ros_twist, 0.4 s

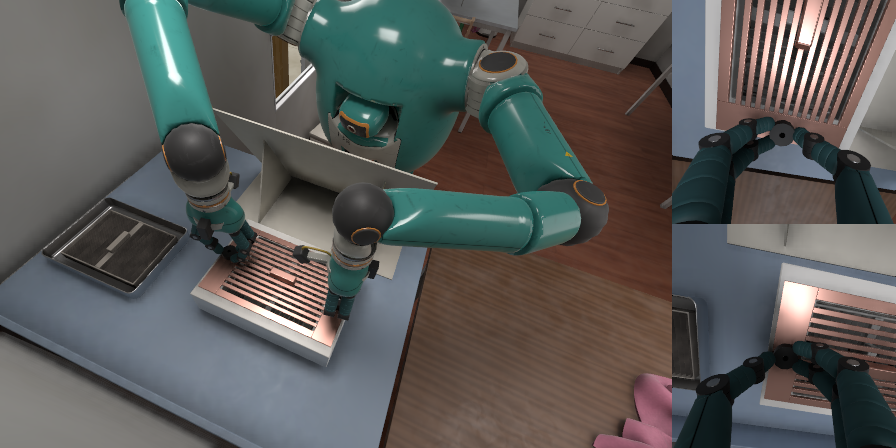R 563 -89 96, -1 -1 -100, -30 95 -1, 18, tips 0 -18 145, 12 18 146, -12 16 147. L 544 138 94, 0 -1 -100, -97 -23 0, 18, tips 0 18 145, 12 -18 147, -12 -16 146. Base. Camera 779 188 606, -58 -20 -79, -44 89 10

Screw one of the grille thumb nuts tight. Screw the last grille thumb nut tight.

right_twist: {linear: {x: -0.002, y: 0.000, z: 0.000}, angular: {x: -0.01, y: -0.03, z: -1.22}}
right_gripper: {position: 0.003}
right_thumb: {thumb_x: 0.000, thumb_y: 0.000, thumb_z: 0.000}
right_index: {index_x: 0.000, index_y: 0.000, index_z: 0.000}
right_middle: {middle_x: 0.000, middle_y: 0.000, middle_z: 0.000}
left_twist: {linear: {x: 0.000, y: 0.004, z: -0.001}, angular: {x: 0.00, y: -0.02, z: -1.89}}
left_gripper: {position: 0.003}
left_thumb: {thumb_x: 0.000, thumb_y: 0.000, thumb_z: 0.000}
left_index: {index_x: 0.000, index_y: 0.000, index_z: 0.000}
left_middle: {middle_x: 0.000, middle_y: 0.000, middle_z: 0.000}
cmd_vel: {linear: {x: 0.000, y: 0.000}, angular: {z: 0.000}}
